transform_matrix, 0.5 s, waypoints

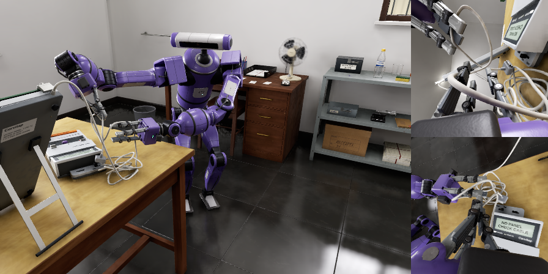R 623 -555 977, 40 44 -80, 34 -89 -31, 0. L 686 -502 913, 38 -92 13, -21 -23 -95, 32. Camera 1815 -474 1376, -88 26 -40, 28 96 1
right matrix: 0.849 0.341 0.403 0.623 0.147 -0.886 0.440 -0.555 0.507 -0.314 -0.803 0.977; gripper: 0.000
left matrix: -0.902 -0.212 0.375 0.686 -0.328 -0.226 -0.917 -0.502 0.279 -0.951 0.134 0.913; gripper: 0.032

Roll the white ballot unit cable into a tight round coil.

right matrix: 0.849 0.343 0.403 0.623 0.150 -0.887 0.437 -0.555 0.507 -0.311 -0.804 0.977
left matrix: -0.921 -0.098 0.377 0.693 -0.360 -0.151 -0.921 -0.494 0.147 -0.984 0.104 0.907; gripper: 0.031
